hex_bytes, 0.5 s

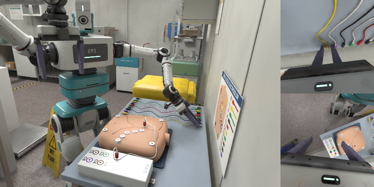R -282 165 663, 0 100 0, 74 0 68, 128. L 361 521 946, 69 70 -21, 29 0 96, 30. Base. Camera 538, 1 34 94, 100 -3 0

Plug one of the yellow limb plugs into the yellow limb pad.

8008008008008008000008058057F78027F97FFFFF800800800
